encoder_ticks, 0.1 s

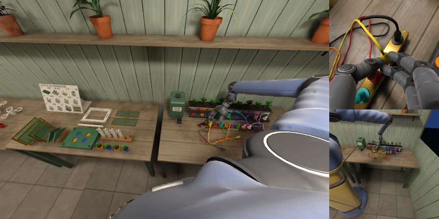R joints 62 78 -97 79 -66 35 90, 486 -669 898, -17 57 -80, 98 1 -20, 0, tips 0 -11 174, 15 16 179, -15 2 173. Torso joints 920. Base. Camera 125 -41 1734, 61 -26 -75, -40 -92 0
2756,2940,940,2947,1294,2451,3077,0,0,-11,174,15,16,179,-15,2,173,920,0,0,2048

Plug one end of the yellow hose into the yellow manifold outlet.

2754,2943,940,2951,1300,2451,3077,26,0,-27,177,15,25,178,-15,24,178,920,0,0,2048
